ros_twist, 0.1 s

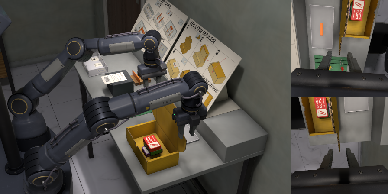R 567 -322 201, -1 9 -100, 100 0 -1, 34. L 567 -25 200, -1 -8 -100, -100 0 1, 41. Base. Camera 35 -1172 1073, 33 74 -58, 92 -40 0

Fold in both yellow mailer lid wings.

right_twist: {linear: {x: 0.001, y: 0.006, z: -0.097}, angular: {x: 0.00, y: 0.02, z: 0.00}}
right_gripper: {position: 0.030}
left_twist: {linear: {x: 0.000, y: -0.006, z: -0.096}, angular: {x: -0.08, y: -0.01, z: -0.01}}
left_gripper: {position: 0.030}
cmd_vel: {linear: {x: 0.000, y: 0.000}, angular: {z: 0.00}}
